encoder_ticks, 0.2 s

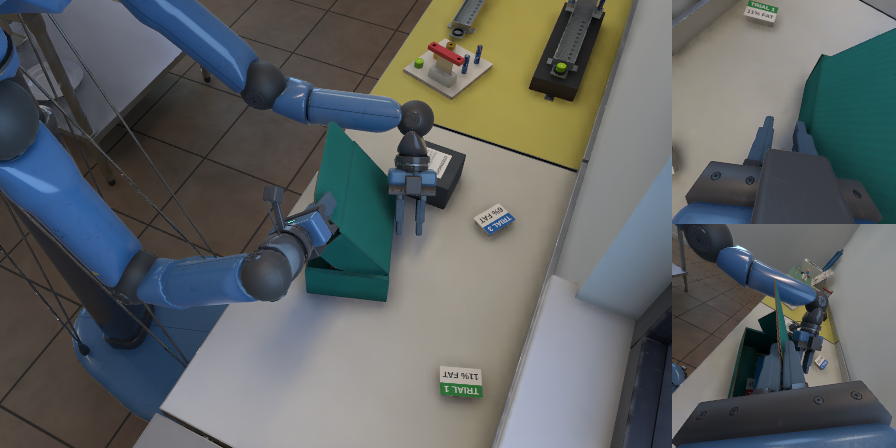R joints 13 12 116 73 -100 87, 513 -101 1097, 26 91 -33, 80 -1 60, 7. L joints -8 41 53 41 -85 -78, 672 -10 922, 6 -66 -75, -100 -8 0, 30. Torso joints 690. Base. Camera 613 -728 1900, -8 59 -81, 99 13 0
2198,2184,3364,2878,914,3040,7,1961,2513,2652,2512,1084,1159,30,690,0,0,2048

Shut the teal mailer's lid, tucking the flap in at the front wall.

2198,2184,3364,2878,914,3040,0,1961,2511,2658,2511,1085,1164,30,690,0,0,2048
